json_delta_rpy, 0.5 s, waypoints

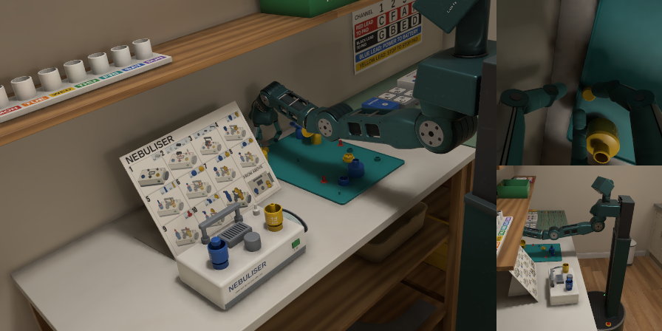R 796 58 42, 24 -3 -97, -96 13 -24, 36, tips 0 -26 152, 23 13 152, -23 13 152. Base. Camera -641 886 827, 78 -41 -47, -52 -84 -13

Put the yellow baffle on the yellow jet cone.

{"arm": {"position": {"x": -0.4, "y": -0.5, "z": -22.5}, "rotation": {"roll": 0.0, "pitch": 0.0, "yaw": -0.3}, "grip": 0.18, "thumb": {"thumb_x": 0.0, "thumb_y": 5.4, "thumb_z": -1.4}, "index": {"index_x": -6.0, "index_y": -3.7, "index_z": -2.0}, "middle": {"middle_x": 6.0, "middle_y": -3.7, "middle_z": -2.0}}, "base": {"forward": -0.2, "left": 0.0, "turn_left": 0.1}}
